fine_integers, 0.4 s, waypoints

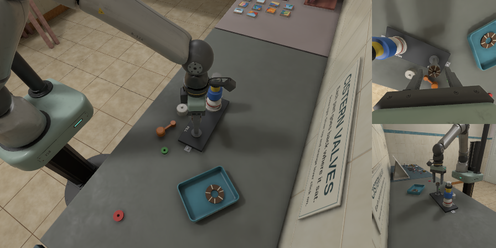R 537 300 127, 0 0 -100, 47 -88 0, 57. Camera 712 -33 646, -30 46 -83, 87 49 -4
53727,30004,12690,30473,7599,-71,5685

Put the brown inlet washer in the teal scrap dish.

53769,29985,12653,30471,7631,-63,1685
